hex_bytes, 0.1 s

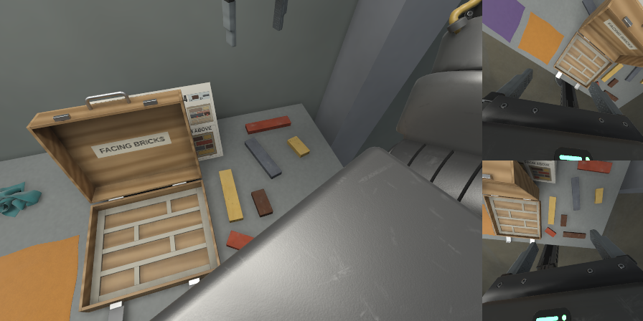R 28 208 457, 0 100 0, 82 0 57, 101. L -508 200 188, 0 100 0, 80 0 61, 110. Base. Head -37 54. Camera 777, 0 81 58, 100 0 0

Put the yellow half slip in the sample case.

7E98B78D080480181814C800800800800800800000800800800800800
